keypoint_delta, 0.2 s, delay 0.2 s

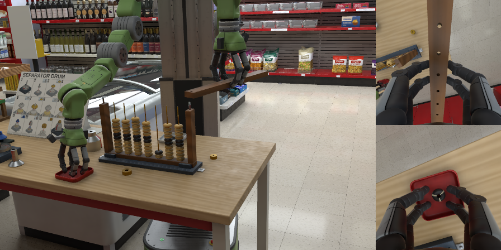R -418 550 1263, -9 99 -10, -72 0 69, 33, tips 19 -25 147, 18 24 147, -18 23 146, -18 -24 147. L 115 252 1187, 0 100 0, 72 0 -69, 27, tips 19 22 146, 18 -22 146, -18 -22 146, -18 22 146. Base. Camera 1372, -1 31 95, 100 5 0

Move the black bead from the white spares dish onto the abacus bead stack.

R501478500497500503504500497t500500500i500500500m500500500r500500500 L500500500489499510511499490t500477491i498533483m499531486r499469486 B500500500
